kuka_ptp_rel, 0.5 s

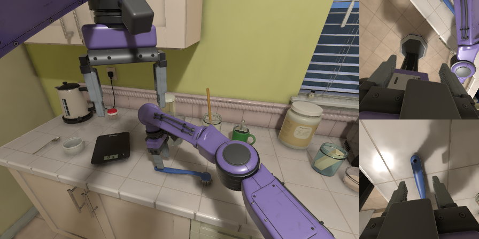R joints 99 5 73 37 -35 -120 17, 642 -133 65, -10 -14 -98, 80 -60 0, 56. L joints 155 -13 47 39 53 -152 107, 422 -38 431, 0 0 -100, 0 -100 0, 94. Torso joints 727. Head -19 30. Camera 136 -29 558, 82 -28 -51, -33 -95 0

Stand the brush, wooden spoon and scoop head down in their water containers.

R: PTP_REL {A1 -3.42, A2 1.35, A3 0.63, A4 2.36, A5 -4.89, A6 4.65, A7 -1.20}
L: PTP_REL {A1 -0.03, A2 -0.04, A3 0.01, A4 -0.15, A5 0.21, A6 -0.26, A7 0.21}
